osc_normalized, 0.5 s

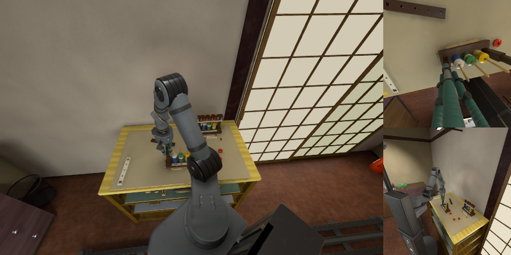R 493 -105 143, 0 1 -100, -9 -100 -1, 24. Base. Camera 2 115 867, 54 -46 -70, -65 -76 0

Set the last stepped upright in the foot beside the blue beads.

[0.000, -0.003, -0.062, 0.000, 0.000, 0.000, 0.99, 0.000, 0.000, 0.000]
